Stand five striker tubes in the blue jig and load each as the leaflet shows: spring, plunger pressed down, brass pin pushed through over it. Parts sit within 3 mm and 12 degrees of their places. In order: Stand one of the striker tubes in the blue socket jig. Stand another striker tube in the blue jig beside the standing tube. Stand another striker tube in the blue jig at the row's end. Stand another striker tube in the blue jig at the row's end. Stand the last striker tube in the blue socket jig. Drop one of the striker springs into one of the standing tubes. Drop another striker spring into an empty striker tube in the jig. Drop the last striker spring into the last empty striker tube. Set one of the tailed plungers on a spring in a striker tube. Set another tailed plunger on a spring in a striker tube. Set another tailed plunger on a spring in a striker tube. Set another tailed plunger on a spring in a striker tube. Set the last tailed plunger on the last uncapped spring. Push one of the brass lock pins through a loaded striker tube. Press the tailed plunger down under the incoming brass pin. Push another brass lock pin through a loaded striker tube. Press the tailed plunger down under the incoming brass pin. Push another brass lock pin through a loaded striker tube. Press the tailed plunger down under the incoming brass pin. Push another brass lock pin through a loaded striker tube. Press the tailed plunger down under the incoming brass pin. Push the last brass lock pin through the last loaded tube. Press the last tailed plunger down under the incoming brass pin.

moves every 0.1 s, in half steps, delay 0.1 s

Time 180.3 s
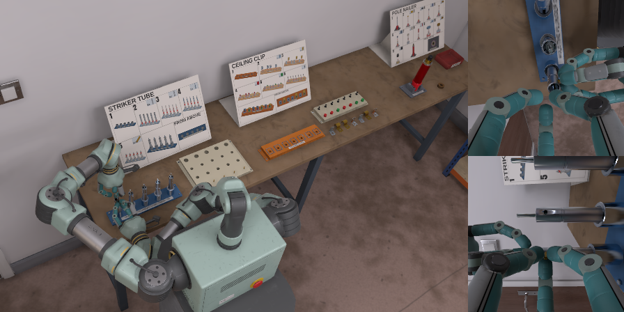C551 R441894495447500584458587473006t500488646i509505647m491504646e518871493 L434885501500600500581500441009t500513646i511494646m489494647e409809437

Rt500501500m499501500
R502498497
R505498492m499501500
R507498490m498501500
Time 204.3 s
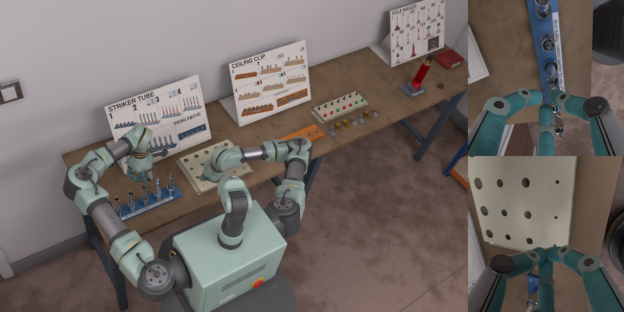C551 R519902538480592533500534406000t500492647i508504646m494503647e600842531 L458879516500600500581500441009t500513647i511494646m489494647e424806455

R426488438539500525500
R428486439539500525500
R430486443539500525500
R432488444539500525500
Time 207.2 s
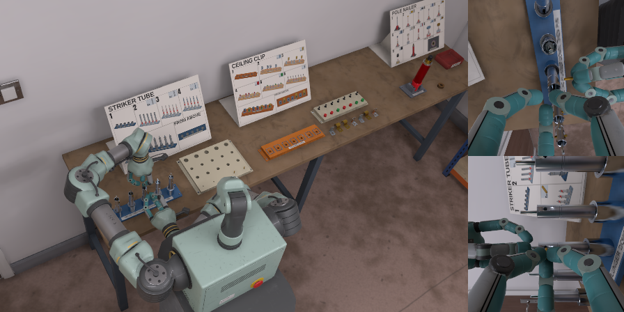C551 R467895506446500584458587473000t500492647i508505646m494504647e545880506 L457885516500600500581500441009t500513646i511494646m489494647e424810456

R498496499
R497496501
R497496501
R498498503
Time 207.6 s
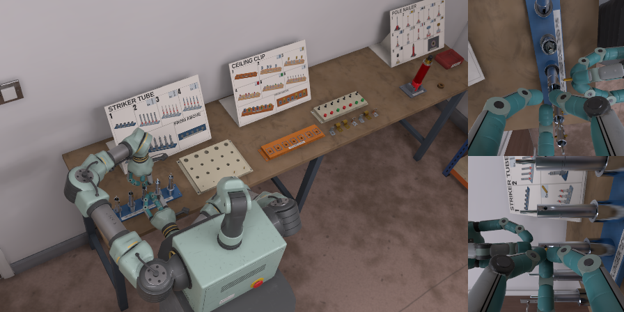C551 R467894506446500584458587473000t500492647i508505646m494504647e544880506 L457885516500600500581500441009t500513646i511494646m489494647e424810456

R498498503
R497498505
hold
R498496503
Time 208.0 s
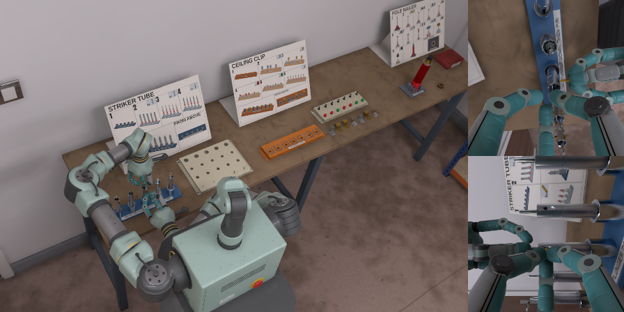C551 R466895507446500584458587473000t500492647i508505646m494504647e544879507 L457885516500600500581500441009t500513646i511494646m489494647e424810456

hold
R501496503
hold
hold
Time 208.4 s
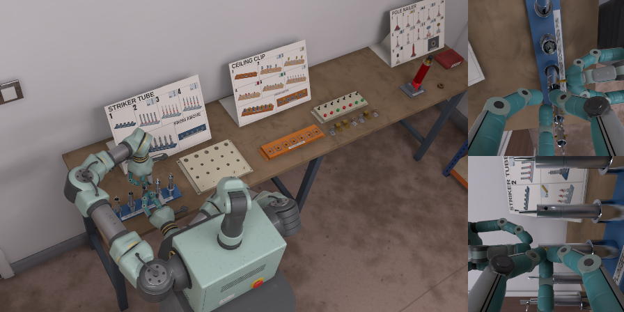C551 R466894508446500584458587473000t500492647i508505646m494504647e544879507 L457885516500600500581500441009t500513646i511494646m489494647e424810456

R501498498
hold
hold
R499498497
hold
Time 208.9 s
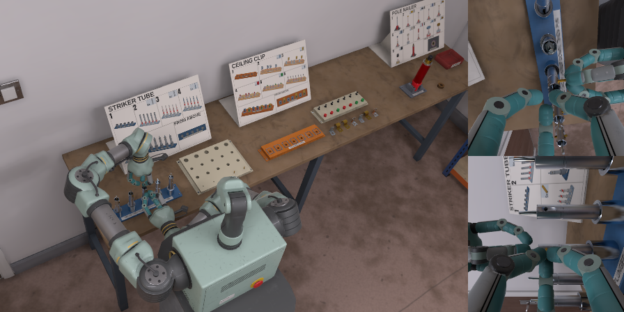C551 R466894508446500584458587473000t500492647i508505646m494504647e544878507 L457885516500600500581500441009t500513646i511494646m489494647e424810456

R498498499
R497496501
R497496505
R497496508
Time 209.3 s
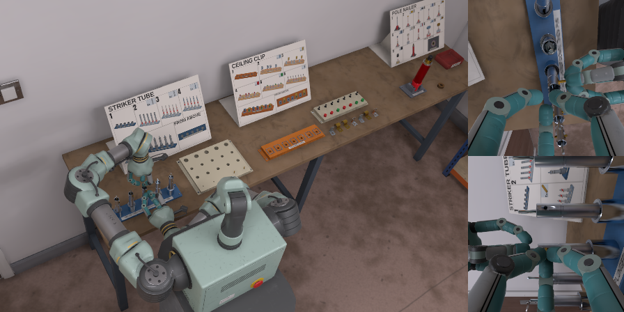C551 R465894508446500584458587473000t500492647i508505646m494504647e543878507 L457885516500600500581500441009t500513646i511494646m489494647e424810456

R497498508 Lt500501501
hold
hold
R500498500
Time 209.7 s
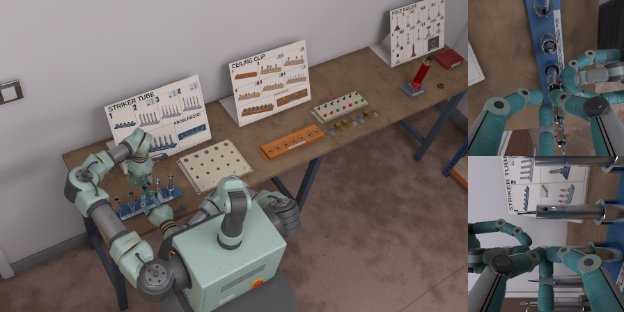C551 R464894509446500584458587473000t500492647i508505646m494504647e543877508 L457885516500600500581500441010t500513647i511494646m489494647e424810456

hold
hold
hold
Rt500503498i495497497m504498498
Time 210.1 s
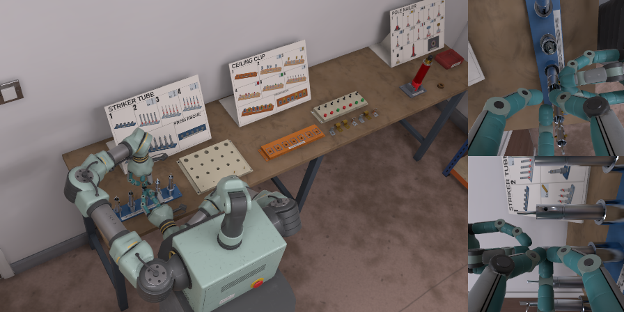C551 R464894509446500584458587473000t500492647i508505646m494504647e543877508 L457885516500600500581500441010t500513647i511494646m489494647e424810456

Rt500501499i498499499m501499499
Rt500499500i501500500m499500500
Rt500498500i502501500m498501500
Rt500497500i503502500m497502500
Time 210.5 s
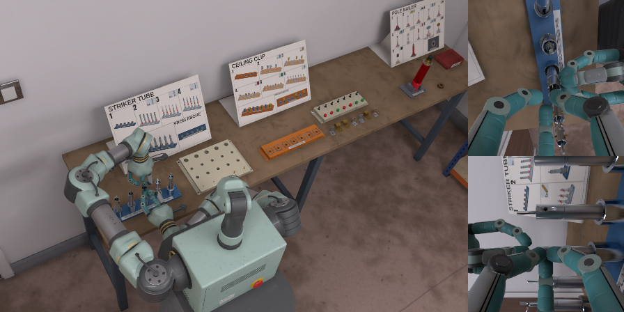C551 R464894509446500584458587473002t500491647i508505647m493504647e543877508 L457885516500600500581500441010t500513647i511494646m489494647e424810456

Rt500497500i503502500m497502500 Lt500501500
Rt500497500i502501500m497502500
hold
hold
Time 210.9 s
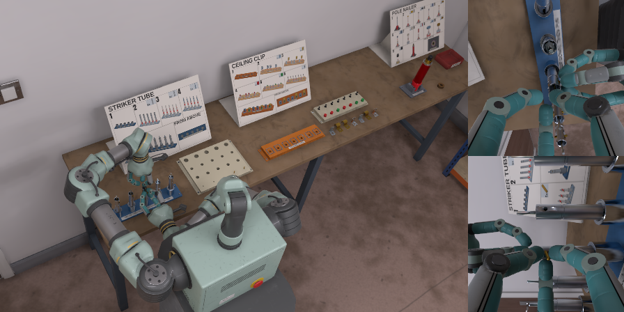C551 R464894509446500584458587473009t500488647i511506647m490506647e543877508 L457885516500600500581500441010t500513647i511494646m489494647e424810456

R504498493
R507498490 Lt500500499
R507500490
R505498492
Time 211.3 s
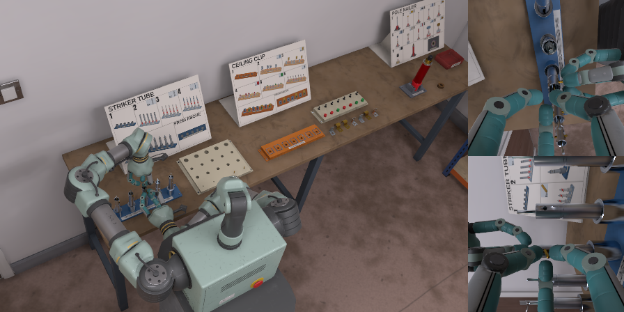C551 R465895508446500584458587473010t500487647i512506647m489506647e543878508 L457885516500600500581500441010t500513646i511494646m489494647e424810456

Lt500500501
hold
hold
R501498498
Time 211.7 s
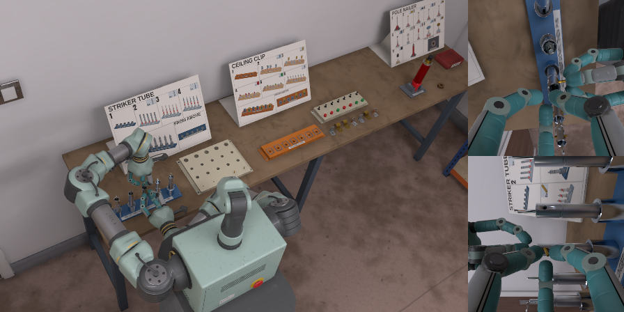C551 R465895508446500584458587473010t500487647i512506647m489506647e544879507 L457885516500600500581500441009t500513646i511494646m489494647e424810456

Lt500501501
Rt500504500i496498500m504498500
Rt500505500m505497500
Rt500505500i496498500m505497500
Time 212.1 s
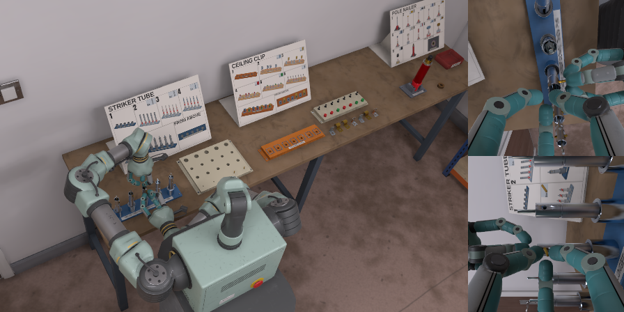C551 R465895508446500584458587473007t500489647i510506647m490506647e543879507 L457885516500600500581500441009t500513647i511494646m489494647e424810456

Rt500505500i495497500m505497500
Rt500505500m504498499
R500496500t500503498i496498498m505497497
R501496503t500505497i494497496m507496496 Lt500501500
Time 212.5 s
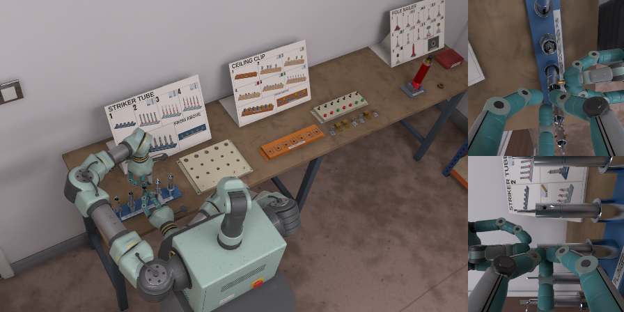C551 R465895508446500584458587473000t500494647i506503647m495503647e543879507 L457885516500600500581500441009t500513647i511494646m489494647e424810456

R500496504t500506497i493496495m508495495
R498498506t500507497i492496495m509495495
R500498504i490495494m510494494
R500498504t500508496i489494494m512493493e493488507
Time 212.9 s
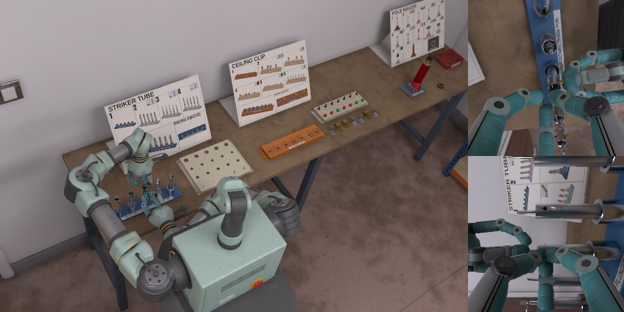C551 R465895509446500584458587473000t500494647i506503647m495503647e543878507 L457885516500600500581500441009t500513647i511494646m489494647e424810456

Rt500509495i488493493m513493492
Rt500510494i487492492m514492491
Rt500511494i485492491m515492491
Rt500512493i484491489m516491489
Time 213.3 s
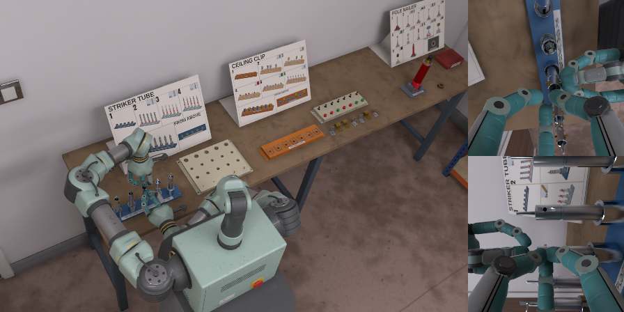C551 R464895509446500584458587473000t500494647i507504647m495503647e543877508 L457885516500600500581500441010t500513647i511494646m489494647e424810456

Rt500513493i483491489
Rm517490488 L504494498
Rt500508495i488493492m511493491 L501482498
R503498495t500498498i499499497m501499497 L503468499
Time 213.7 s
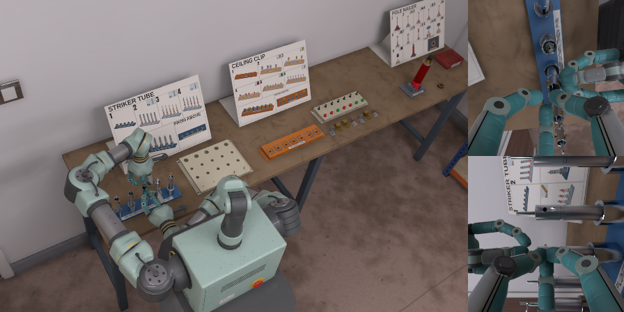C551 R464895509446500584458587473000t500494647i506504647m495504647e543877508 L457885516500600500581500441010t500513647i511494646m489494647e424810456

R511498483t500492499i506503499m493503499 L511458505
R522498474498500499500t500492500i506504500m493504500 L526458512
R540496478490500493500 L544472524
R557492497480500487500i503502501 L556490531t500499500
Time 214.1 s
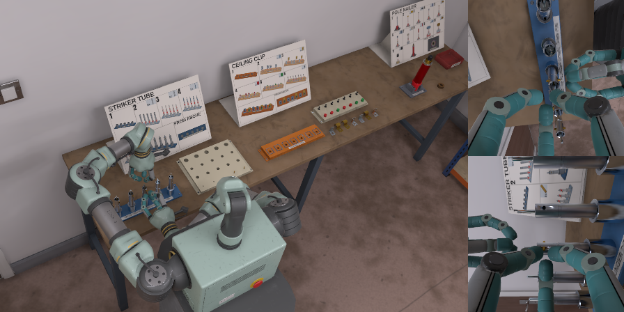C551 R467895506446501584458587472010t500486646i511506646m489506646e544879507 L460878518500600500581500441010t500514647i511494646m489494647e426806456

R570490517470500480500 L556500531
R579490532465500477500e575480546 L546504525
R583494544463500476500e583466556 L529502514
R585498553463502476500e588452562
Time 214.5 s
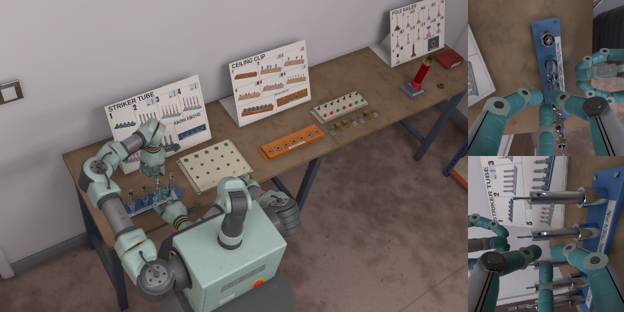C551 R479895510448523582469584456014t500485646i513507646m487508647e555879511 L469879523500600500581500441009t500513647i511494646m489494647e433806462

R586502558461502475500 L503498499
R586502558461500475500
R587504561459500476500
R587504561459500476500
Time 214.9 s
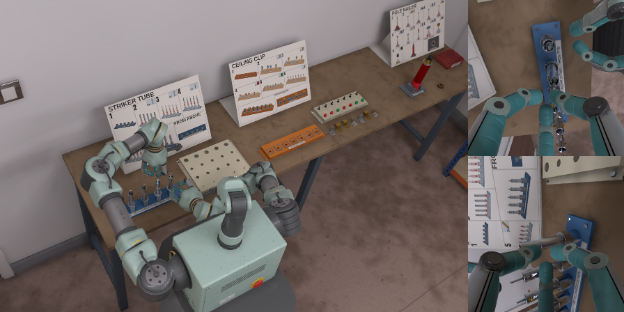C551 R492896519453546575480577440014t500485646i513507646m487508647e571870522 L469879524500600500581500441009t500513647i511494646m489494647e435807464

R587504564460502474500
R587504561460500474500e604392531
R584502562461500475500e602400519
R582502561460500477500e597412505
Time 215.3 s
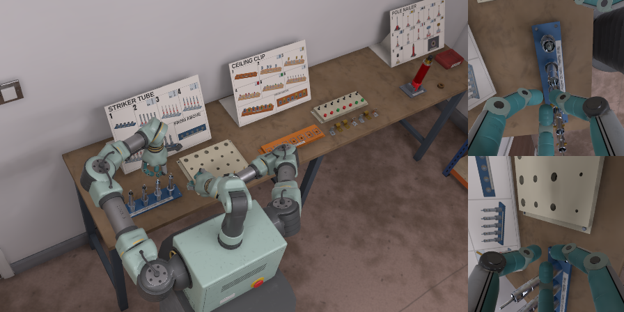C551 R510898532464572558492560420014t500485646i513507647m487508647e590852531 L470879524500600500581500441009t500513647i511494646m489494647e435807463

R581502559459500476500
R579502558459500476500
R579500558460500474500
R578502560461500475500
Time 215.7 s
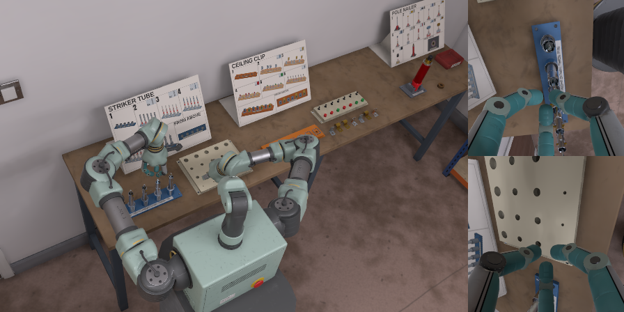C551 R525900542476589538499539408014t500485646i513507647m487508647e606837531 L470879524500600500581500441009t500513647i511494646m489494647e435807463

R578502560461500475500
R579504558459500476500
R577510557460500477500
R571518553464500479500
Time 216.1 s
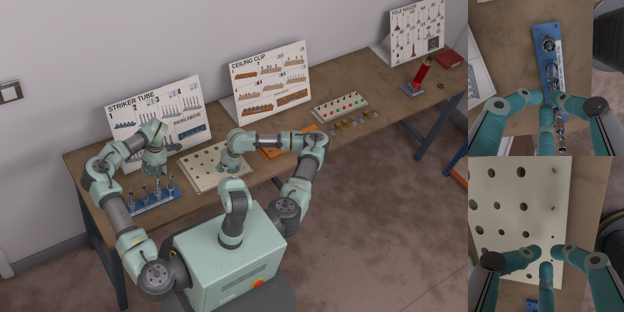C551 R540901553491598515503515401014t500485646i513507647m487508647e613831529 L470879524500600500581500441009t500513647i511494646m489494647e434807463

R551536535475500484500
R529550519485500490500
R511556505
R504546500
